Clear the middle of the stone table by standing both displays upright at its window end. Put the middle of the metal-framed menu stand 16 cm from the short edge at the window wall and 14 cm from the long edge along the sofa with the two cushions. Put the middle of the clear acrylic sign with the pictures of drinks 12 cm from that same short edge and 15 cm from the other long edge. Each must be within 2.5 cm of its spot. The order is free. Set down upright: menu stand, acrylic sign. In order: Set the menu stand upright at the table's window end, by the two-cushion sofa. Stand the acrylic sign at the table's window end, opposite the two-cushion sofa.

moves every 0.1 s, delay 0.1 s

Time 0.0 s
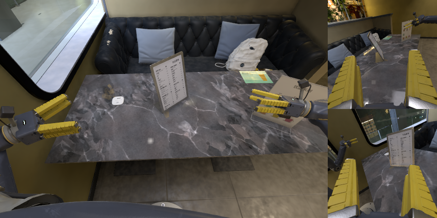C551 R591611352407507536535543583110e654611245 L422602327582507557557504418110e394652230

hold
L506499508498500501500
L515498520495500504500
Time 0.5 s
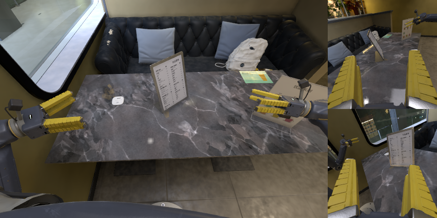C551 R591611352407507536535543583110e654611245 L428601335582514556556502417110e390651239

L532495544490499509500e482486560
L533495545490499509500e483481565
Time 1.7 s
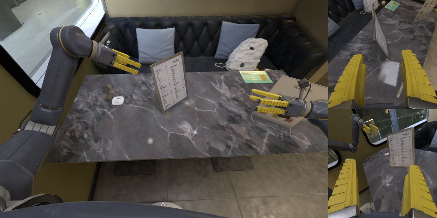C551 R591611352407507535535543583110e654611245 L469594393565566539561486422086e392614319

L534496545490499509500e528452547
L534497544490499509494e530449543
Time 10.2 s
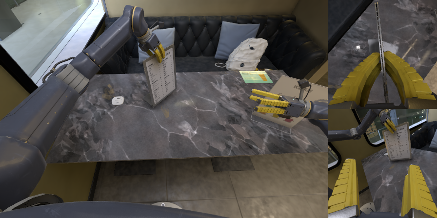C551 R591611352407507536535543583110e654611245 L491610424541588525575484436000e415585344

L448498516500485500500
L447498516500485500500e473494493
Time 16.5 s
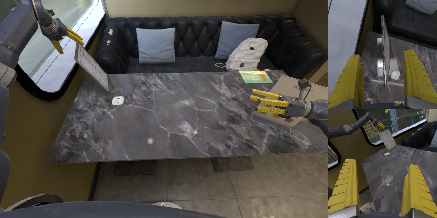C551 R591611352407507536535543583110e654611245 L371599441501588548591479536102e375564328

L491465487
L493471489
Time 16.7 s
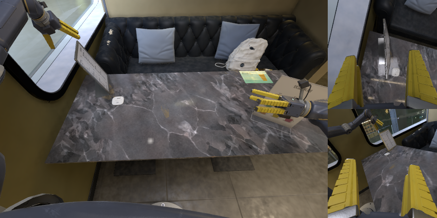C551 R591611352407507536535543583110e654611245 L370591438501588548591479536110e372560327

L494476491
L497485495500500500500
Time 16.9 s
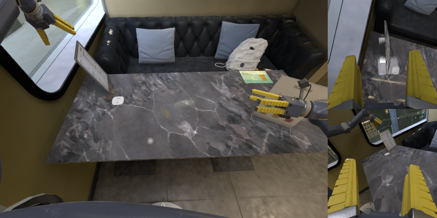C551 R591611352407507536535543583110e654611245 L368586436501588548591479536110e371557325

hold
hold
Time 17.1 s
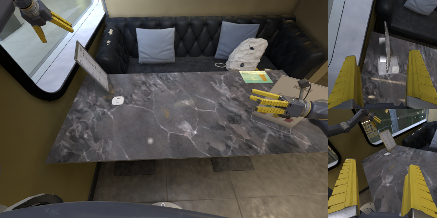C551 R591611352407507536535543583110e654611245 L368584436501588548591479536110e370557325

hold
R515496502502501498500
R532491504503502496500
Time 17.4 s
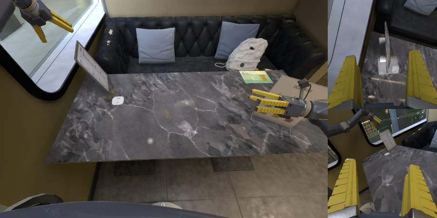C551 R591611352407507536535543583110e655610245 L368584436501588548591479536110e370557325

R545488505504503494500
R550487506505503493500
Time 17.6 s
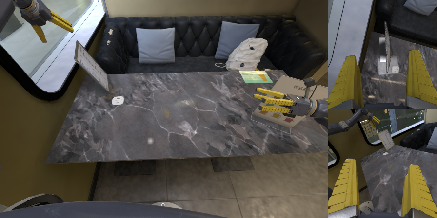C551 R600608353408509538538539584110e657606245 L368584436501588548591479536110e370557325

R553485506506504493500
R554485507506504493490
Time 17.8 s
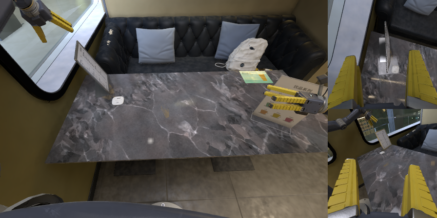C551 R611605355409512540542533584110e660602245 L368584436501588548591479536110e370557325

R554485507506504493500
R554486507506504493483
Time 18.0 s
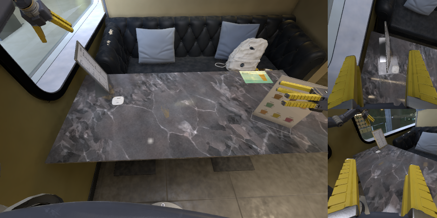C551 R619603356411514543545529584110e661600245 L368584436501588548591479536110e370557325

R554486506505504493500
R554486507505504493480
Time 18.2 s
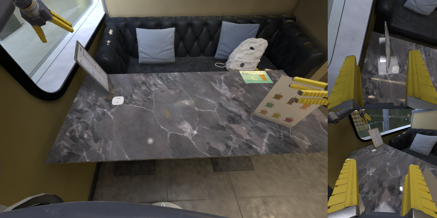C551 R631600357413517546549523584106e662596246 L368584436501588548591479536110e370557325

R555486508506504492500
R554488508506504492492
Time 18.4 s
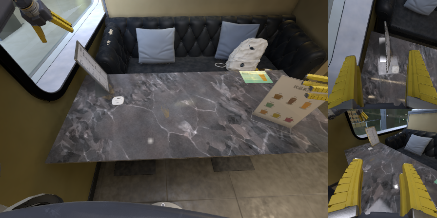C551 R646596359416520550553515583086e664590251 L368584436501588548591479536110e370557325

R553490508505504493500
R550493509505504493491
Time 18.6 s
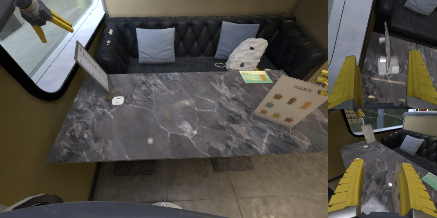C551 R657593361418522553556509583078e664586255 L368584436501588548591479536110e370557325

R544497510504503494500
R538502510504503495500
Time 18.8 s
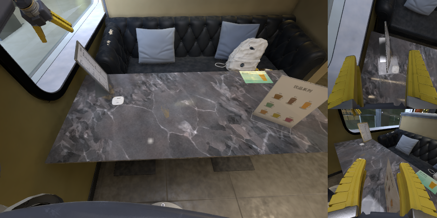C551 R665592362420523555558504582072e663584258 L368584436501588548591479536110e370557325

R523510511503503495500
R511516510502502496500
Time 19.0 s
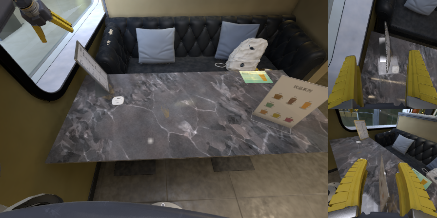C551 R675593364422524558560499580071e661579268 L368584436501588548591479536110e370557325

R503512507501501497500
R501505503
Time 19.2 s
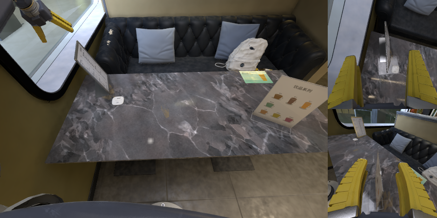C551 R676596366423525559560496580071e660579271 L368584436501588548591479536110e370557325

hold
hold
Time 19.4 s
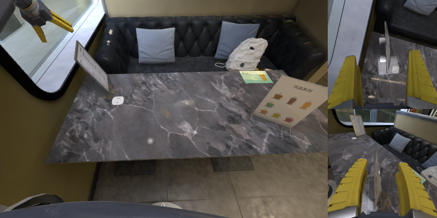C551 R677596366424526560561496579071e660579270 L368584436501588548591479536110e370557325

hold
hold
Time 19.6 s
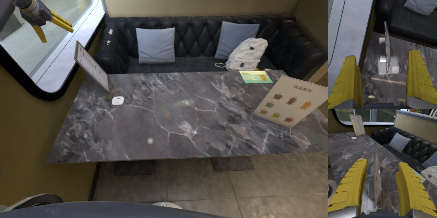C551 R677597366424526560561496579071e660579270 L368584436501588548591479536110e370557325

R496509503
R491518506
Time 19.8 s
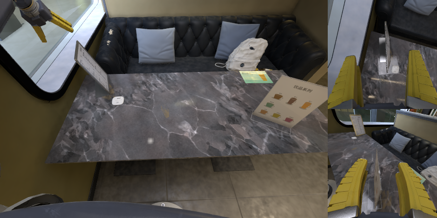C551 R676597366424526560561496579071e660580270 L368584436501588548591479536110e370557325

R488525509
R488526509
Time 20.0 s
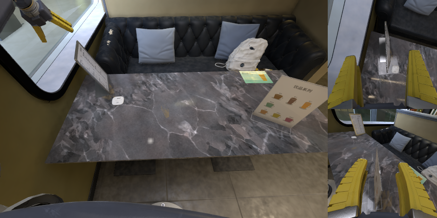C551 R674601368424526559561496579071e659583271 L368584436501588548591479536110e370557325

R488526508
R489523507500500500477
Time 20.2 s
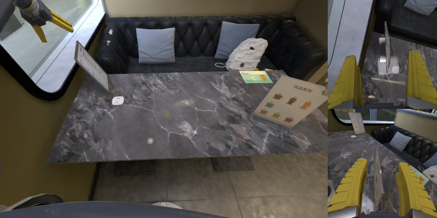C551 R671607370424526560561496579071e658586272 L368584436501588548591479536110e370557325

R491520506
R492517505500500500460
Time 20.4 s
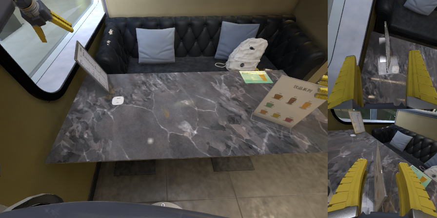C551 R669612371424526560561496579071e656588273 L368584436501588548591479536110e370557325

R493514504500500500460
R495511503500500500460
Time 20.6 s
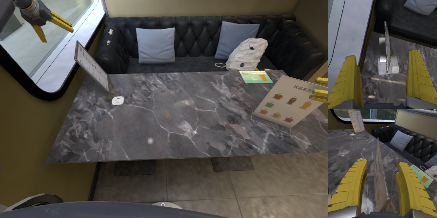C551 R667615372424525559560496580065e655590273 L368584436501588548591479536110e370557325

R497506501500500500469
hold
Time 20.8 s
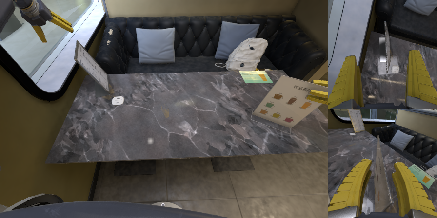C551 R667617373424525559561496580040e655591273 L368584436501588548591479536110e370557325

hold
R500500500500500500471
